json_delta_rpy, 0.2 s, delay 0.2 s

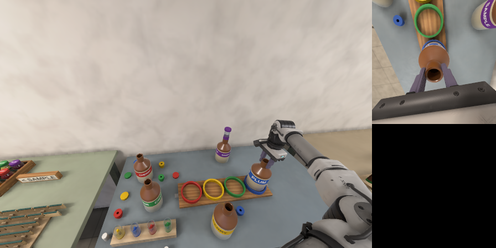R 637 -486 959, 0 0 -100, 100 5 0, 37. Base. Head -8 33. Camera 260 -13 1485, 83 -12 -54, -14 -99 0

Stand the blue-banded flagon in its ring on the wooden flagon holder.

{"arm": {"position": {"x": -0.6, "y": 0.1, "z": -6.8}, "grip": 0.26}}
